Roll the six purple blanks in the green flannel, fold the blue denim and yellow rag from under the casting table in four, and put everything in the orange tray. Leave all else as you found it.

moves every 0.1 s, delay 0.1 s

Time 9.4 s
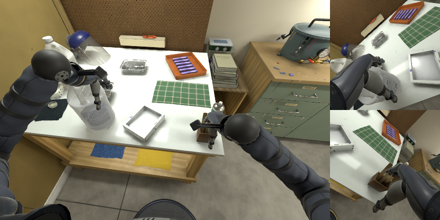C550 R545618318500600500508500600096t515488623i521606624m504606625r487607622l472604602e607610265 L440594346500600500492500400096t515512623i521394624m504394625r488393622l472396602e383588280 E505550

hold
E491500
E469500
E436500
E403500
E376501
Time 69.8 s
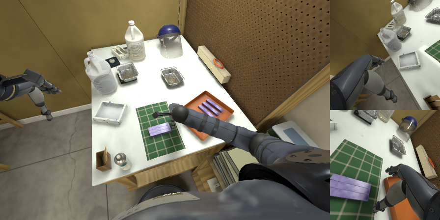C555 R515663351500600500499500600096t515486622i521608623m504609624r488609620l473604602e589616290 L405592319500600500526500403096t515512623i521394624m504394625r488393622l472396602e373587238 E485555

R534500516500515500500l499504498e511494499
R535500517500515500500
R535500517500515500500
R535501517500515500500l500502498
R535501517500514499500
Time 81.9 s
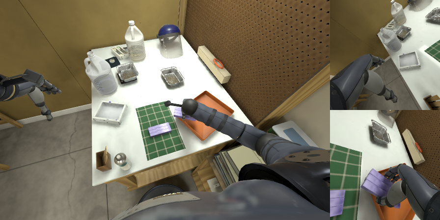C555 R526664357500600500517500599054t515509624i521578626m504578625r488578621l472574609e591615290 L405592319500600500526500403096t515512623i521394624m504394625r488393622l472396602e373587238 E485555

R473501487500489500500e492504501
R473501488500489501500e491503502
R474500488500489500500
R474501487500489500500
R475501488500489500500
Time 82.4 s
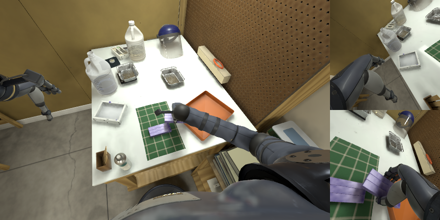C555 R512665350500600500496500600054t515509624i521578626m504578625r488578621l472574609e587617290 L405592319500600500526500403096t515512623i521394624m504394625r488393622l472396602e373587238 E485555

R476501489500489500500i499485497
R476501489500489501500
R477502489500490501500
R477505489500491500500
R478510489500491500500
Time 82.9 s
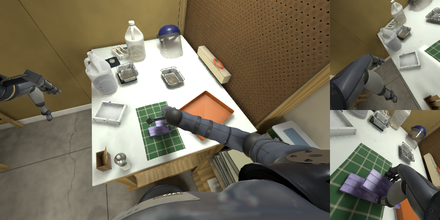C555 R499667345500600500477500597054t515509624i521578625m504578625r488578621l472574609e581619291 L405592319500600500526500403096t515512623i521394624m504394625r488393622l472396602e373587238 E485555

R481514491500492500500e490503502
R485516492500494500500e491503501
R489514495500496500500e493503499
R492510496e494502498
R496505498500499500500
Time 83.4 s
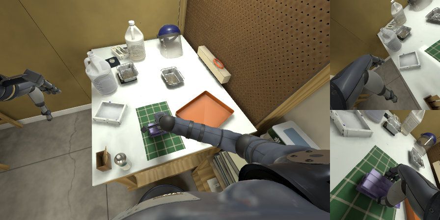C555 R492674341500600500468500595054t515509624i521578625m504578625r488578621l472574609e577620291 L405592319500600500526500403096t515512623i521394624m504394625r488393622l472396602e373587238 E485555

hold
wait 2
R501500500
R501503500
R500505499
R500504499
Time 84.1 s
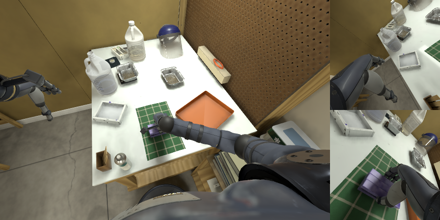C555 R492676341500600500467500594054t515509624i521578625m504578625r488578621l472574609e576621291 L405593319500600500526500403096t515512623i521394624m504394625r488393622l472396602e373587238 E485555

R500503499
R500502500
R500502500
R500501500
R500501500
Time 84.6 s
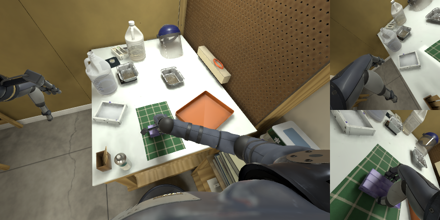C555 R492678341500600500467500594054t515509624i521578625m504578625r488578621l472574609e576621290 L405593319500600500526500403096t515512623i521394624m504394625r488393622l472396602e373587238 E485555

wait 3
Rt500527496i500489498m500492498
Rt500515500i500497501m500497499r500499500
Rt500500502i500510502m500508501r500507502l500506500
Rt500484500i500523500m501513501r500513502l500513499
Rt500480499i500524498m501518501r500522501l500523496
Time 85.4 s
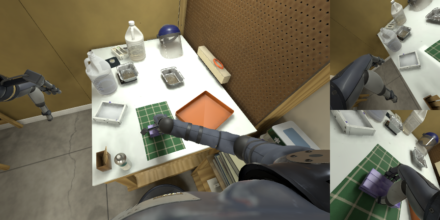C555 R491678341500600500467500594065t515507626i521589627m504585626r488584623l472580609e576621290 L405592319500600500526500403096t515512623i521394624m504394625r488393622l472396602e373587239 E485555

R500501500t500482497i500517497m500517500r500520499l500522494
Rt500491498m500516499r500516498
hold
Rm500505499l500502499
R500497500t500499500 L504501499
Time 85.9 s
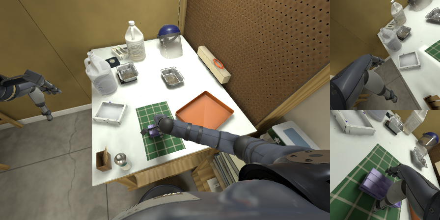C555 R491678341500600500467500594096t515488623i521605624m504606626r487607622l472602603e576621290 L405593319500600500526500403096t515512623i521394624m504394625r488393622l472396602e373587238 E485555

R500491500l500501500 L509503499500501500500
R501485500 L517505498500502500500
R500479500l500502499 L524507496500503500500
R500478500t500502501i500499501m500498500r500498500l500501500 L530510495500503500500t500497501i500502501m500501500r500502500l500501501
R501480500500499500500 L534513494500503500500t500491502i500504501m500503500
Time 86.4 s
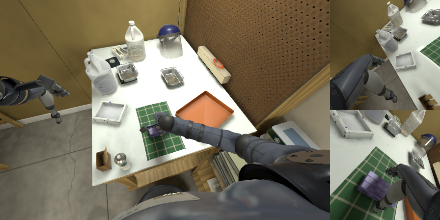C555 R491670341500600500467500594096t515488623i521605624m504606625r487607622l472604603e577620292 L415596318500600500523500403096t515512623i521395624m504394625r488393622l472396602e376590241 E485555

R502484499500497500500t500506501i500495501m500495500r500495500l500497502 L536515494500504500500t500495501i500504501m500505500r500505500l500503502
R503489497500496500500m500495500r500495500 L535517495500504500500t500497500i500504500m500505500r500505500
R505492495500495500500t500507501i500493501m500495500r500495500l500493504 L534518495500504500500t500497500i500506500m500505500r500505500l500507503
R507493493500495500500t500506500i500494500m500495500r500495500l500497501 L534519495500504500500t500496500m500505500r500505500l500503502
R509494492500495500500t500505500m500490500r500490500l501492503 L534519495500504500500t500495500i500505500m500510500r500505500l500508504
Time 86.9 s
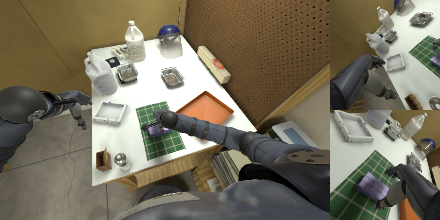C555 R494664339500600500460500592086t515497625i521597626m504599625r488599622l472598606e581618293 L433605315500600500516500401086t515503625i521404625m504401625r488401622l472402606e383598247 E485555

R510494490500495500500t500504500i500496500m500495500r500495500l500498501 L533520495500504500500t500496500i500505500m500505500r500505500
R511494490500495500500t500505500i500495500m500489500r500489500l500492503e518492500 L533521495500504500500t500490500i500505500m500511500r500512500l501507503
R512494489500495500500t500505500i500495500m500495500r500495500l500493502 L532522495499504499500t500495500i500505500m500505500r500505500l501503501
R512495488499495501500t500512500i500489500m500489500r500489500l500490502 L531523495500504499500t500489500i500511500m500511500r500511500l500507501
R513496487499495500500i500490500m500495500r500495500l500493501 L530524495500504500500t500495500i500505500m500501500r500505500l500506501
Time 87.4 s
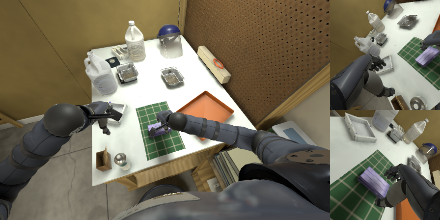C555 R499661333500600500452500588068t515505624i521589625m504587625r488587622l472587609e590614292 L451617312500600500508500400066t515494625i521412625m504413625r488411622l473411609e391606251 E485555

R513496488500495500500t500511500i500488500m500489500r500489500l500494500 L530525494500504500500t500485499i500508500m500504499r500506500l499505500
R513497488500495500500t500503500i500495500m500495500r500495500l500495500 L529526495500504500500t500497500i500505500m500505500r500504500l499501499
R513498488500495500500t500509500i500490500m500489500r500489500l500490500 L527527495500504500500t500490500i500512500m500512500r500512500l499503498
R512499488500494500500t500509500i500495500m500495500r500495500l500495500 L526528495500504500500t500498500i500511500m500512500r500512500
R512500488500494500500i500495500m500495500r500495500l500495500 L525528494500505500500t500497500i500505500m500505500r500505500
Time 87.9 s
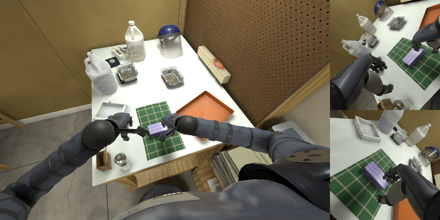C555 R506659327500600500444500583040t515519625i521574626m504573626r488574622l472576609e600609289 L466631310500600500501500400041t515482625i521426625m504425625r488426622l473422610e400614250 E485555

R513502487500495500500t500503500i500497500m500497500r500497500l500497500 L525529494500505500500t500497500i500504500m500504500r500504500l500505499e510510495
R514505486500495500500t500501500m500498500 L524530494500506499500l500504500e509509495
R515508486500494500500t500509498i500493499m500496499 L523531494500506499500t500496500i500502500l500505500e509509493
R515509487500494500500t500504499i500498499m500499499 L522531494500505500500t500494499i500504499m500502500e510509492
R514512487499495500500t499500500i501500500m499500500 L520532494501505500500t501487497i500507498m500504499e510508492
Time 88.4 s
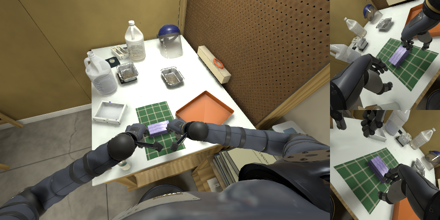C555 R514662320500600500435500576026t515527623i521568625m504569625r488571622l472573609e609604284 L479647307500600499491499400032t515477624i521430625m504429625r488429622l473427609e406619247 E485555

R512514489500495500500t500496501m500501501 L517534495501505500500t500498500i500501500m500501500e507507492
R509515491500494500500i500502501 L513536496500506500500t499503501i500497501m500499500
R506517494500495500500 L508537498500505500500
R503520497500497500500 L504538499500503499500
R500522499 L501537499t500501500
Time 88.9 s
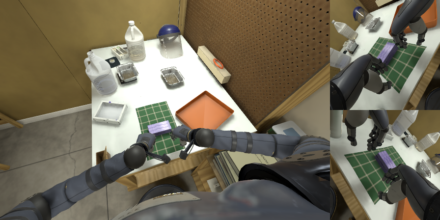C555 R518671316500600500429500570032t515524624i521571626m504570626r488571622l472573609e612602281 L485666305500600500482500402031t515476625i521430625m504430625r488429622l473427609e409623242 E485555

R499522500 L499534500
R500520500 L499528500
R500516500 L500521500e502501499
R500510500 L500513500
R500505500 L500505500
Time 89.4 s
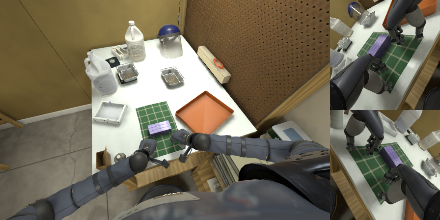C555 R518680316500600500429500570032t515524624i521571626m504570626r488571622l472573609e610606279 L485680305500600500482500402032t515477624i521430625m504429625r488429622l473427609e410624240 E485555

R500501500 L500501499500500500500
hold
hold
R500501500 L500502501
R500504501501500501500 L500506501501500500500
R500505501 L500508501503500500500
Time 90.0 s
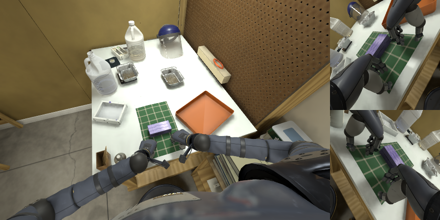C555 R518681316500600500429499570032t515524624i521571626m504570626r488571622l472573609e610606279 L485681305500600500482500402032t515477624i521430625m504429625r488429622l473427609e411624240 E485555

R500504500501500502500 L499509500503501500500
R499503500 L499508500
L499508500501500500500
L499507500
R500501502 L498505500
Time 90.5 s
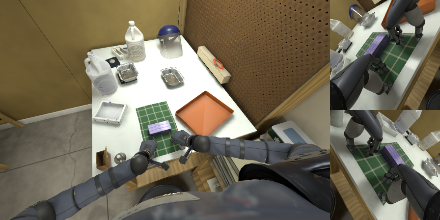C555 R518683316497600502429497570032t515524624i521571626m504570626r488571622l472573609e610607279 L485683306501600504481504402032t514477624i521430625m504429625r488429622l473427609e411625239 E485555

R500503502
R500503501 L498504500t502499500
R500503500
R500504500 L499503500
Lt501499501
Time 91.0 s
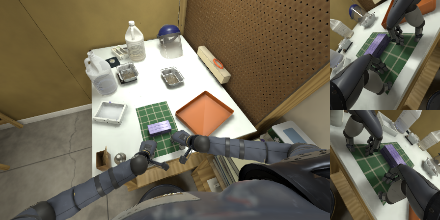C555 R518683316497600502429497570032t515523624i521571626m504570626r488571622l472573609e609607278 L485683306501600504481504402032t515477624i521430625m504429625r488429622l473427609e411625239 E485555

L499504501
hold
hold
Lt502499500
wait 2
L499504501499500500500
R501503501499500499500 L499504501498500500500
R501503501499500498500 L499504501498500501500
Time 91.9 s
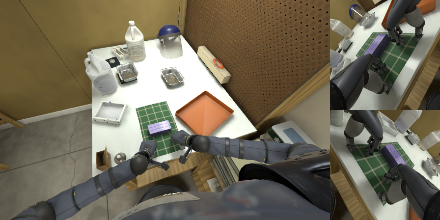C555 R518683316498600501429497570032t514523624i521571626m504570626r488571622l472573609e609607279 L485683306501600502481502402032t515477625i521430625m504429625r488429622l473427609e411624240 E485555

R500503501498500498500 L499503501498500501500
R500503500498500498500 L500503501498499501500
Rm499500500
L499503500
hold
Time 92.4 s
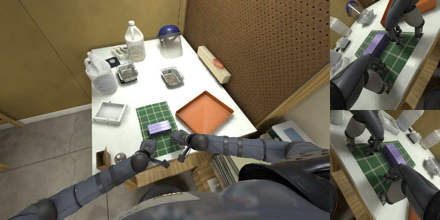C555 R518683316500600499429501570032t515523624i521570626m504570625r488571622l472573609e608607280 L485683306500600499482499402031t516476625i521430625m504429625r488429622l473427609e411625240 E485555

R501504500t500504499i500497499m500499499r500493500l500493500 L499504500t500495499i500502500r500506500l500506500
R501504501t501512497i500493498m500497499 L500504501t500487497i500506499m500503499
R500503501t502523494i500488497m501494498 L500504502t501477493i500512497m500506498
R500503501t503531489i500483496m501492498 Lt503469488i500517495m500509498l500502500
R500503501t503525490i500484496m500492498r500499500l501499500 L499503501t503475489i499516495m500508498r500502500l500502500
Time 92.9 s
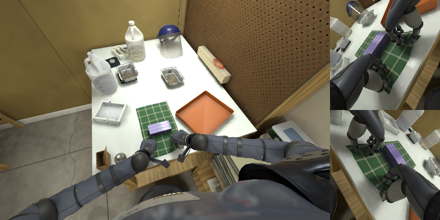C555 R517684316500600499429501570004t517544619i521561623m504564623r488564622l472566609e608608280 L485684306500600500482500402003t517455619i521440623m504435623r488435622l472433609e412625240 E485555

R500502501t502516493i499487496m500493499r500497500l501497500 L499502501t502485493i499511496m500507498r500503500l500503500
R500503501i499487496m500493499r500496500l500496500 L500502501t498518508i500495503m500498503r500502500
Rt501514494r500495500l500495500 L500502502t499515507i500496502m500496503r500503500l500504500
R500503502t502515493i500485495m500494498r500496500l500496500 Lt500504503i500501501m500499502r500503500
R499504502i500484495m500494498r500497500l500497500 L499503503t500505502i500496501m500498501r500503500l500503500
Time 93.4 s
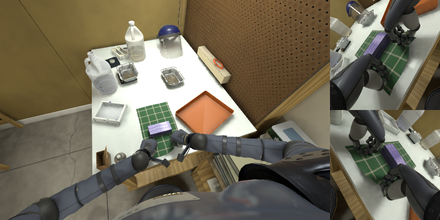C555 R517684318500600499429501570000t517547619i521560624m504559624r488559622l472561609e607608281 L485684307500600500482500402006t516461622i520442624m504439624r488439622l472437609e412625241 E485555

R499504502t502517492i499483494m500493498r500497500l500497500 L499504503t501491497i500502499m500501500l500502500
R499504502i499483494 L499504502t502481491i500508497m500504498r500502500
R499504502t502519491m500493498r500498500l500498500 L499504502t503473486i500513495m500506498l500501500
Ri500482493m501493497r500498500 Lt503479489i500511496
R500503501t502520490m501492497l500498500 L500503501
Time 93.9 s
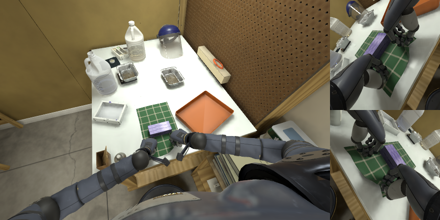C555 R516683318500600499429500570000t518546620i522559625m504558624r488555622l472557609e607608281 L485684309500600500482500402000t515450618i521444623m504444622r488442622l472440609e412625242 E485555

R500501501500500500500i498481493r500498500 L500500501500500500500t500510506i500497503m500499503r500505500l500505500
Lt500509506m500500503
Rt501520489l500499500 Lt500507505i499500502m500501502r500505500l500505500
Rt502521489i500479492m500493497r500499500l500499500 Lt500500502i500503501m500504501r500505500l500505500
Lt500496500i500504500m500504500r500505500l500505500
